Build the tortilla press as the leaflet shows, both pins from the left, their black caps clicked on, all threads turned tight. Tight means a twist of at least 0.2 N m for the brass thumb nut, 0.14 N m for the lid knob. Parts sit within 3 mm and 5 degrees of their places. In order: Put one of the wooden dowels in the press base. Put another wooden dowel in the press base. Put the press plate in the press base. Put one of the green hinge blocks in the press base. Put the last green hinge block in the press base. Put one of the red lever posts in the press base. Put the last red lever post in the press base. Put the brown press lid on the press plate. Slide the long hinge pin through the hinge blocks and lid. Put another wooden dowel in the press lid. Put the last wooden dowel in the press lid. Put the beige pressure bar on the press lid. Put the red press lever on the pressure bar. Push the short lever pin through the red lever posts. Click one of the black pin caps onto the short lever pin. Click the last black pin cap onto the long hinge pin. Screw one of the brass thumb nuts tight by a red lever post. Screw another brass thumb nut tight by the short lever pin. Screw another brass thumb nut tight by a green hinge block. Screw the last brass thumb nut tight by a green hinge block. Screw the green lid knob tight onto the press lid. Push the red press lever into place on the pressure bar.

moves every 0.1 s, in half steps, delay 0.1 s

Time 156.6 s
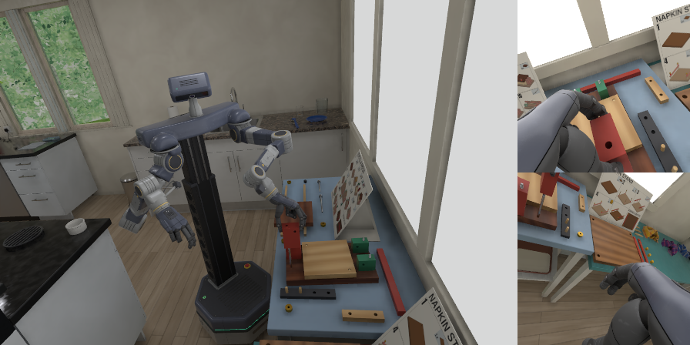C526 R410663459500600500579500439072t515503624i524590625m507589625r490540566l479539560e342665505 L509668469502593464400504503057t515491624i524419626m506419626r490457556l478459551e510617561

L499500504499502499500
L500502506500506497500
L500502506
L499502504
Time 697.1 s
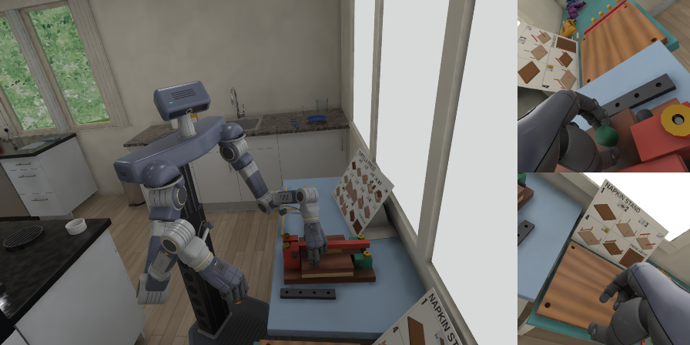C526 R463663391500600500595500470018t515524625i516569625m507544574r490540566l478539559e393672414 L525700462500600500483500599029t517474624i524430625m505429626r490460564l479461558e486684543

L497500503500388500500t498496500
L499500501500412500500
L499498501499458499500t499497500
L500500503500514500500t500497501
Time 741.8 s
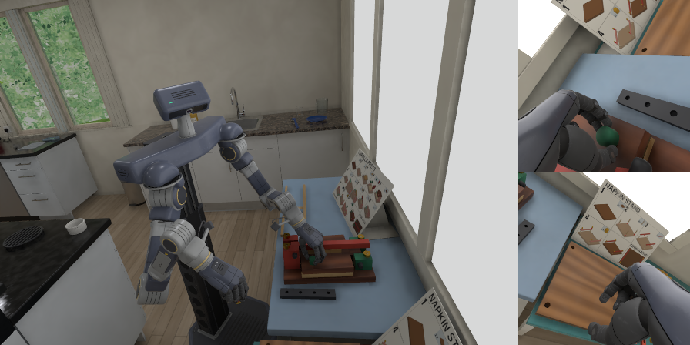C526 R463663391500600500595500470018t515524625i516569625m507544574r490540566l478539559e394672414 L524700461500600500425500566024t515469624i524431625m506429625r490460565l479461559e489683548

L500500506501602501500i499506499l501500497e535482533
L500500506500612500500t499493498r500500497l501500498
L499500504499614501500i499506498r500500497l501499498
L500498503499614501500t496494498l500500498
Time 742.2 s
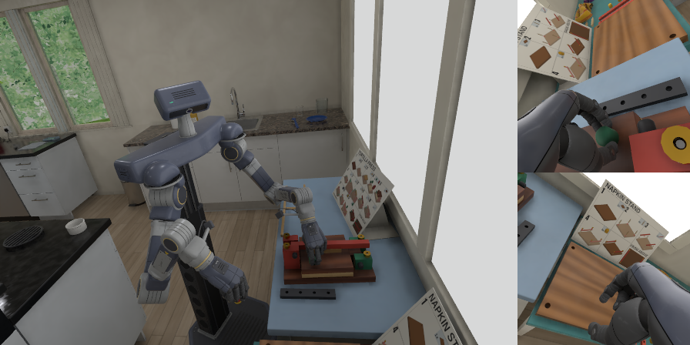C526 R463663391500600500595500470018t515524625i516569625m507544574r490540566l478539559e394672414 L525701462500600501498499600020t519466623i523433625m506431625r490460561l479460555e499677553

L503498503497614500500i500504499m500505499r500500497l500500498
L506498500497614500500t494495499i500502500l500500498
L506498500499614501500t498498499i500500501m500503499r500500499l500500499
L504496498499614501500t500501500i500499500m500499500r500500502l500500501
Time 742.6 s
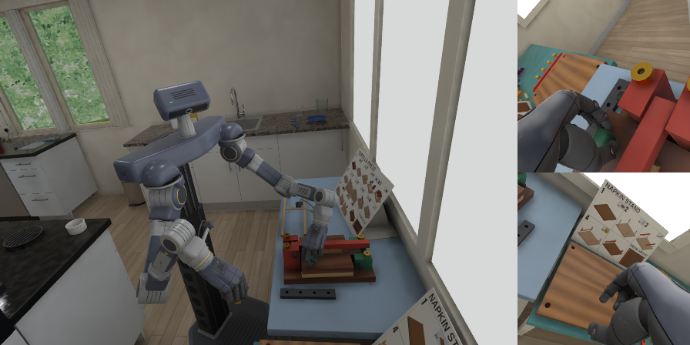C526 R463663391500600500595500470018t515524625i516569625m507544574r490540566l478539559e393672414 L525701462500600501565499576017t519465623i523437624m506431625r491460559l479460553e509667547

L503494497497564500500t499502500i500498500m500498500r500500502
L499494499497476500500m500499500
L497498503497414500500m500501500e475558573
L497496506497394500500m500503500
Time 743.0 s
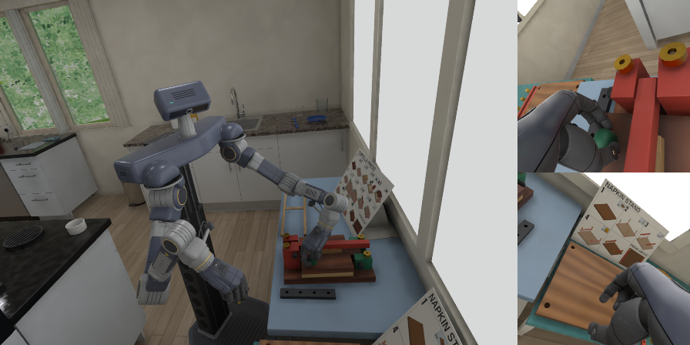C526 R463663391500600500595500470018t515524625i516569625m507544574r490540566l478539559e394672414 L526701461501600501577499563022t520469623i523434625m506430625r491460561l479460554e513660539

L496496504499392501500
L496498502499392501500
L499500501500392500500t496500502i500498501m500501500r499500506l500501505
L500500503500392500500
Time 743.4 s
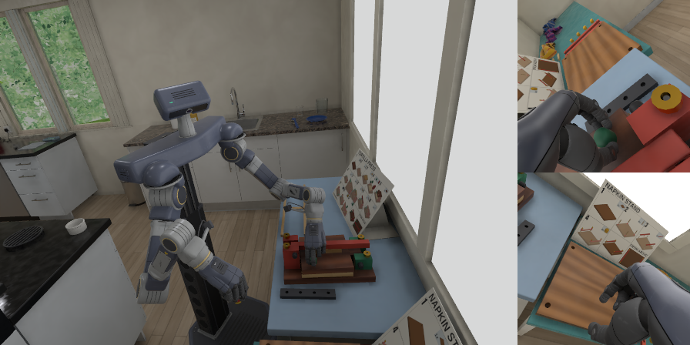C526 R463663391500600500595500470018t515524625i516569625m507544574r490540566l478539559e393672414 L524700461500600500498500600022t518468623i523433625m506429626r490460562l479461556e499677554

L502498504500416500500
L500498503500458500500t499496500m500501499
L502500504501512499500t500494499
L502500504501566499500t500498499i500502499m500502499
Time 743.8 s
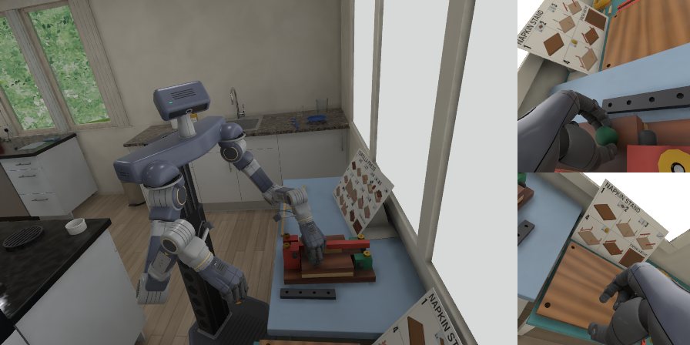C526 R463663391500600500595500470018t515524625i516569625m507544574r490540566l478539559e394672414 L525700462500600500466500594022t515467625i524430626m506428626r490460566l478461559e494680554

L502500504500598500500t500495498i500505499m500504499r500500499
L503500503500608500500t499492497i499507498m500507498r500500497l501499498
L501498501499610501500t499489496m500508498
L501496501499610501500i499506499r500500497l501499497
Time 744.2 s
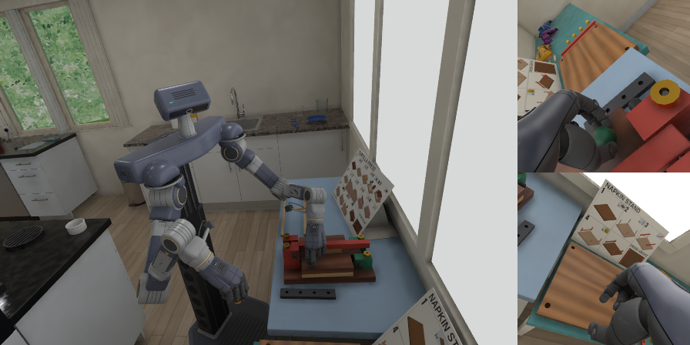C526 R463663391500600500595500470018t515524625i516569625m507544574r490540566l478539559e394672414 L525701462500600501541499591019t518465624i523434625m506430625r490460564l479460558e507670550

L500496500499610501500t498495499i500502500m500503499r500500499l500501500
L501496499499610501500t498502501i501497501m500499500r500500502l500501502
L501494496497586500500t497504501i501495501m500498500r500500502l500500502
L498494496497542500500t496505500i500494500m500496500l500500501
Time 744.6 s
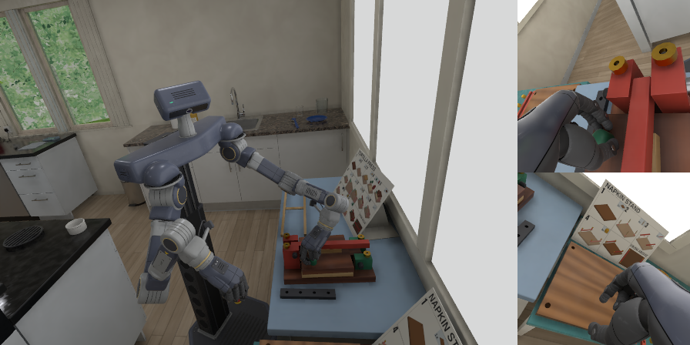C526 R463663391500600500595500470018t515524625i516569625m507544574r490540566l478539559e394672414 L526701462500600501590499544019t520465624i524434625m506430625r490460564l479461558e514659538

L497496500499512501500i500499500m500497500
Lm500501500
Lt497499500i500501500m500504500
L497498500500476500500e502510521
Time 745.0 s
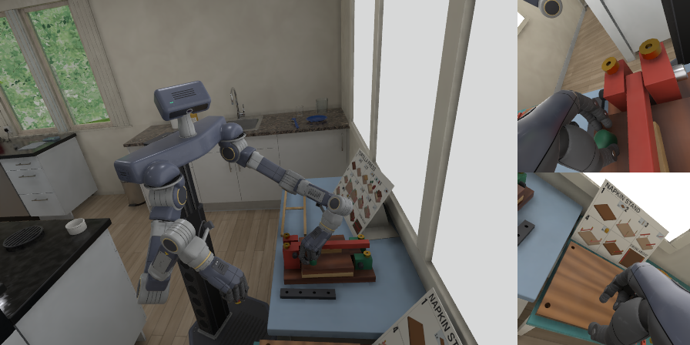C526 R463663391500600500595500470018t515524625i516569625m507544574r490540566l478539559e393672414 L526700462500600500594500535025t518470624i524432625m506428625r490460565l478461559e515655533

L499498499500432500500t498498500m500503500
L499498501500400500500t498497499
L496498504500390500500t498497499
L496498504500388500500t499497499
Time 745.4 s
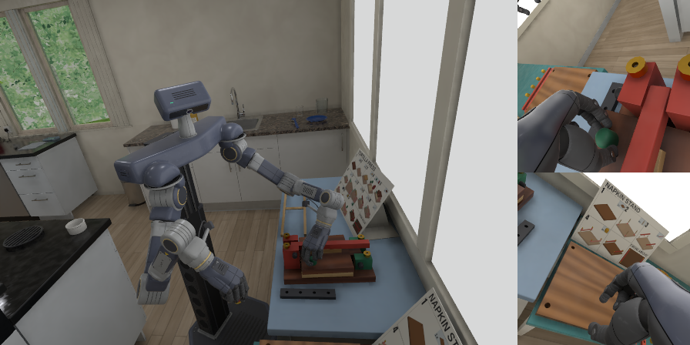C526 R463663391500600500595500470018t515524625i516569625m507544574r490540566l478539559e393672414 L525700461500600501554499584023t516470624i524432625m506430625r490460565l478461559e510667548

L497498503500388500500
L496498502500388500500t501498500
L499498501500388500500t501499500
L499500501500388500500t500499500r500500501l501500501
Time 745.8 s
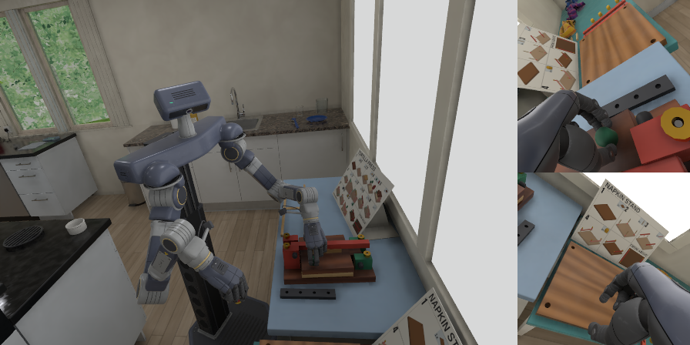C526 R463663391500600500595500470018t515524625i516569625m507544574r490540566l478539559e393672414 L525700461500600501484499599023t515469624i524431625m506429626r490460565l478461559e500676554

L497500503500388500500t500496499i499503500m500504499r500499500l501500500e468518470
L499498504499414499500t500491497i499505499m500506498r500500497l501500497
L500498503500458497500t501491497i499506499l501500497
L502500504501512499500t501494498i499505499r500500497
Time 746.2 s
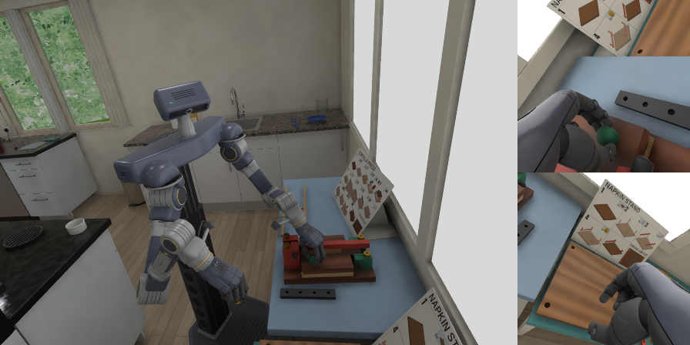C526 R463663391500600500595500470018t515524625i516569625m507544574r490540566l478539559e394672414 L524700461500600499425500566021t514467624i524431625m506430626r490460564l479461557e492681550

L503500506503568500500t502493498r500500497l501500498
L502500507503602500500t501492498l500500498
L500500506500612500500r500500497l500500498
L500500503499614501500t498493498i500507498r500499497l500500498
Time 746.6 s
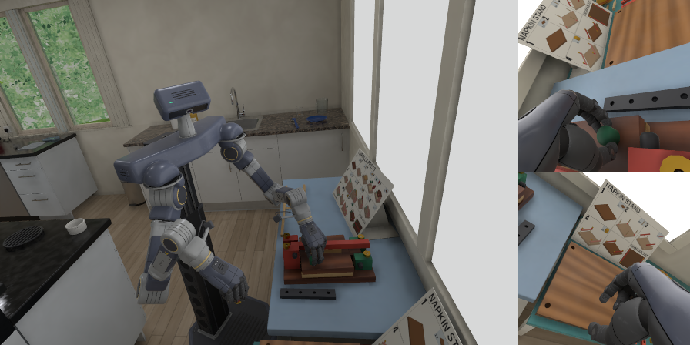C526 R463663391500600500595500470018t515524625i516569625m507544574r490540566l478539559e394672414 L525700462500600501477499597021t518467623i523430626m505431625r490460560l479461554e498678554

L499498501499614501500
L501498501499614501500t495493498i500505499r500499498l500499498
L500498500499616501500
L503498500497614500500t497497499i499500500m500502499
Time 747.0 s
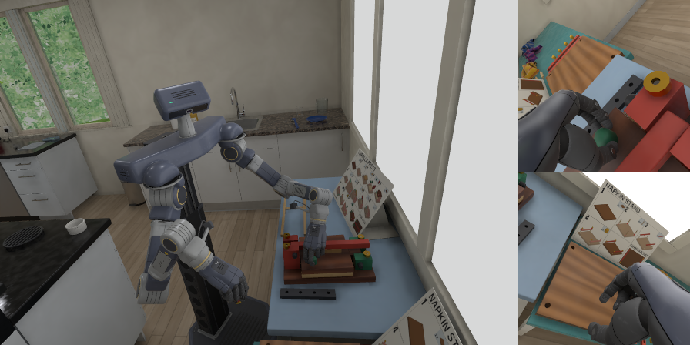C526 R463663391500600500595500470018t515524625i516569625m507544574r490540566l478539559e393672414 L525700462500600502548499588018t519466624i524435625m505431625r490459558l479460552e508670551

L503496500497614500500t499501500i500497500m499500500r500500501l500501501
L503496497499564501500t498504500i501495500m500498500e523446444
L500496497499474501500i501498500
L499498501497412500500m500499500
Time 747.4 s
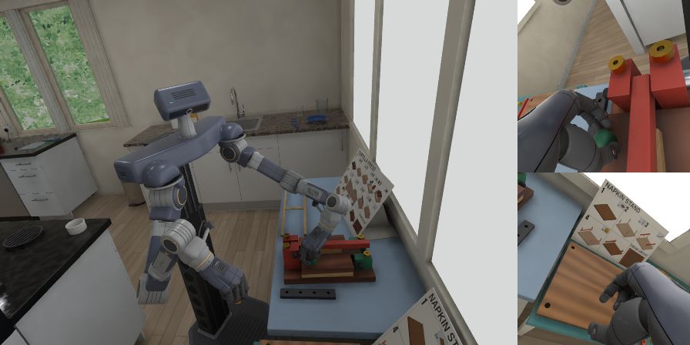C526 R463663391500600500595500470018t515524625i516569625m507544574r490540566l478539559e394672414 L526701461501600501587499549023t520469624i524432625m505430625r490459558l478461553e515656537

L496496507497392500500m500502500
L497496506499388501500
L496496502500388500500m500503500e447554549
L497498500500388500500
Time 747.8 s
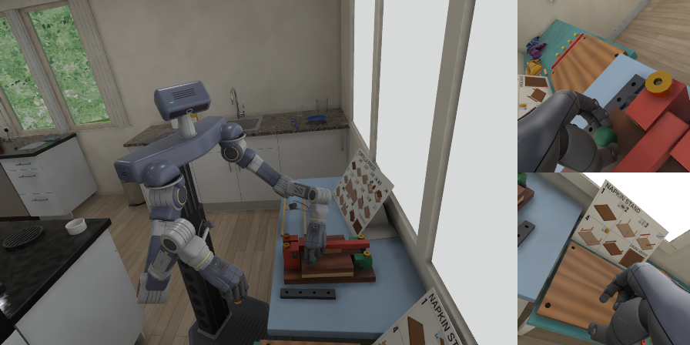C526 R463663391500600500595500470018t515524625i516569625m507544574r490540566l478539559e393672414 L525700462500600501515499599023t519469623i524432625m505429626r490459558l478461553e504673554

L499498501500388500500m500504499
L500500503500388500500t496500501i499498501m501501500r500500508l501500506
L499500504500388500500m501500500
L499498504499414499500t497499501
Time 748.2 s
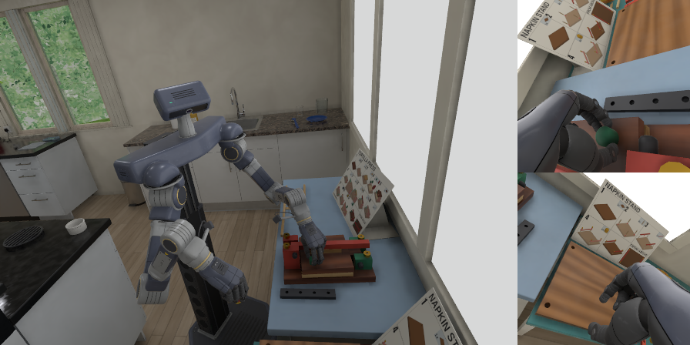C526 R463663391500600500595500470018t515524625i516569625m507544574r490540566l478539559e393672414 L525700461499600500445500584024t517469624i524431625m506430626r490460563l479461556e496679554

L500498503500458497500t499497501
L502500504503514500500t500497500l500500501
L500500506501568501500t500500499i500502500e521490531
L500500506500600500500t500496498i500504499m500504499r500500499
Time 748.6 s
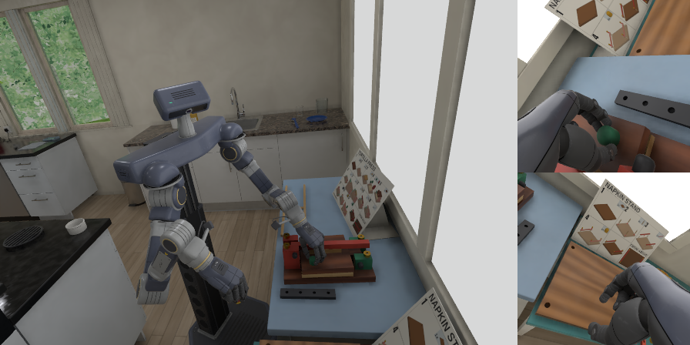C526 R463663391500600500595500470018t515524625i516569625m507544574r490540566l478539559e394672414 L525700461500600500433499575024t515468625i524429626m506429626r490459566l479461559e493681551

L502500504500610500500t501493497i500507498m500506498r500500497l500500498
L499500501500614500500t501490497i499508498m500507498l501500497
L499498501499614501500r500500497
L499498501499614501500t499490498i499506499r500500497l501499497
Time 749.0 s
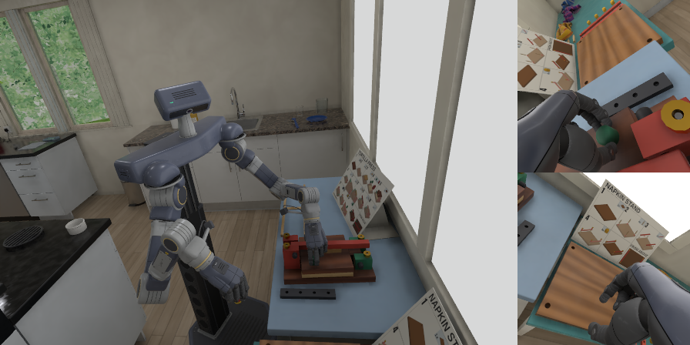C526 R463663391500600500595500470018t515524625i516569625m507544574r490540566l478539559e394672414 L525701462500600501519499598020t518467623i524431625m506431625r490459563l479461557e506671554

L499498501499614501500t497490497i499505499
L500496500499612501500t497496499i500501500m500502499r500500499l500500499
L501498499499612501500t498501500i500498500m500501500r500500502l500501501
L501496499497562500500t498504500i501495501m500499500r500500502
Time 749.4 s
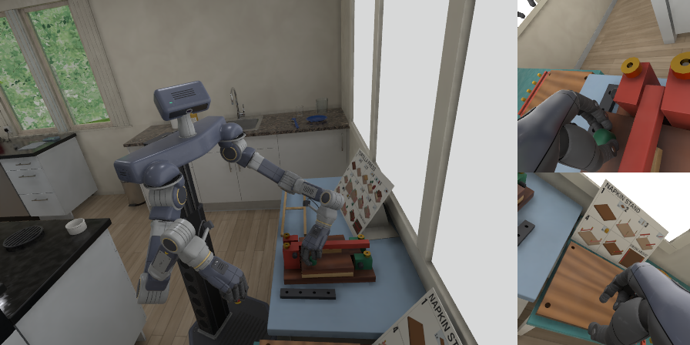C526 R463663391500600500595500470018t515524625i516569625m507544574r490540566l478539559e393672414 L525701462500600501580499560017t521465623i523435625m506430625r491459561l479461555e514661544

L499496499500474500500t498503500i500498500l500500502
L497498503500410500500l500500501e478554576
L496498507500390500500i500501500m500501500
L496498507500388500500t499499500
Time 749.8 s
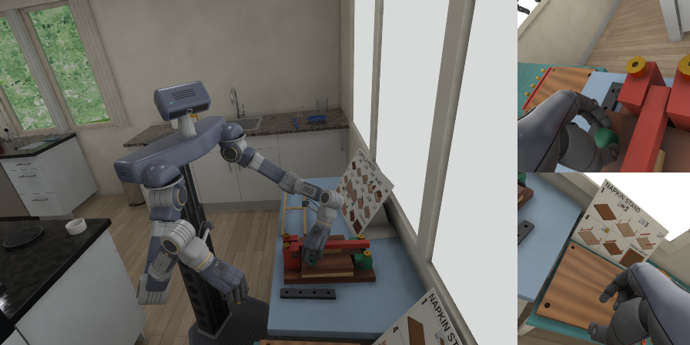C526 R463663391500600500595500470018t515524625i516569625m507544574r490540566l478539559e393672414 L526700461500600501562499578023t519469624i523432625m506430625r491459563l479461557e514661545

L497500503500386500500
L497500500500386500500t497499501i500501500m501502499r499500503l500500502
L499498501500388500500t497499501i500499500
L500498503499412499500t497498500r500500502
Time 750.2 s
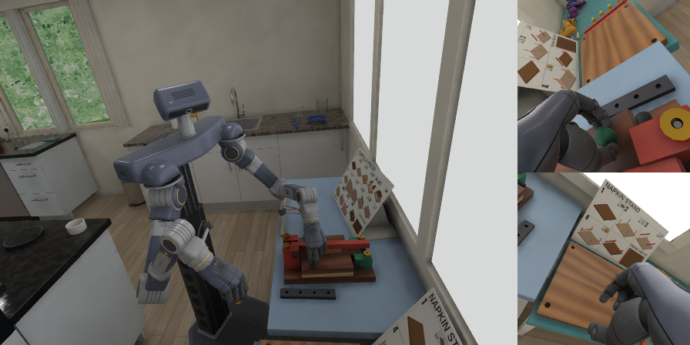C526 R463663391500600500595500470018t515524625i516569625m507544574r490540566l478539559e393672414 L525700461499600501473499596024t516468624i524431625m507428626r490460565l479461559e499677556

L502498504499456499500t499496500
L502498504500514500500t500496500m500501500
L502500504501570499500t500497499i499503499m499503499
L502500504501602499500t500494497i499505499m499505498r500500498l500499498
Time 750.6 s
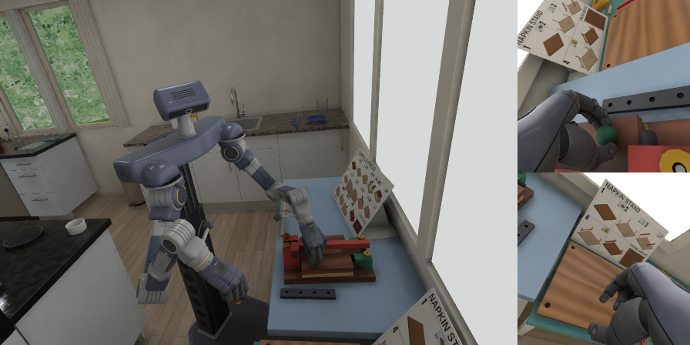C526 R463663391500600500595500470018t515524625i516569625m507544574r490540566l478539559e394672414 L525700462500600501477499597023t516466625i524430625m506428626r490459566l479461559e500676556

L502500504500612500500t500490496i499507499m500507498r500500497l501500497
L501498501499614501500l501499497
L499498501499614501500t499492498r500500497l501499498
L500498500499614501500t498496499i500502499m500503499r500500499
